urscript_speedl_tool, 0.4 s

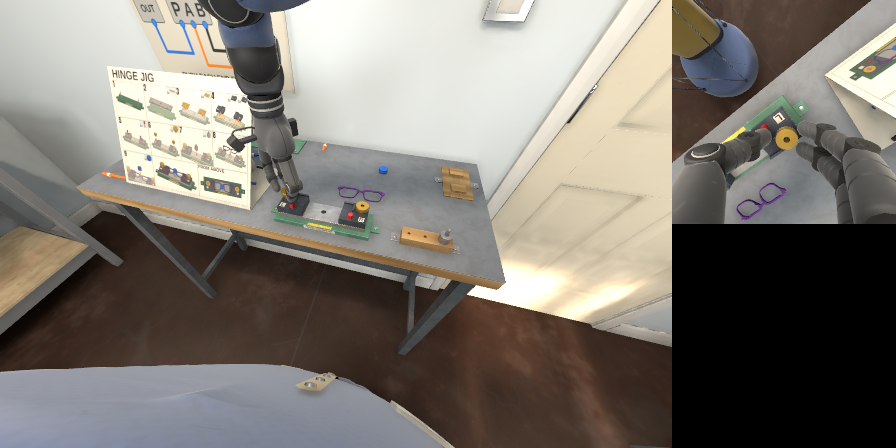R -120 345 419, 1 100 0, -55 0 84, 32, tips 0 -28 177, 15 27 178, -15 27 178. Base. Camera 426, 0 75 66, 100 0 0

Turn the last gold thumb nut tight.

speedl(in_tool([-0.005, 0.001, -0.008, -0.01, 0.00, -1.28]), a=5)
rq_move(201)
set_thumb([0.000, 0.000, 0.000])
set_index([0.000, 0.000, 0.000])
set_middle([0.000, 0.000, 0.000])
set_base([0.000, 0.000, 0.000])
